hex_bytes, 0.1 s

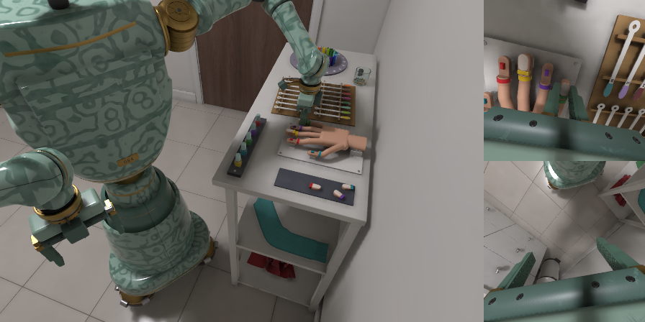R -311 547 293, 0 100 0, 81 0 59, 110. L 212 640 811, 1 100 1, 33 -1 94, 16. Base. Camera 1486, 0 72 69, 100 0 0

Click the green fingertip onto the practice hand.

800800800800800800000800800800800800800B78800800800
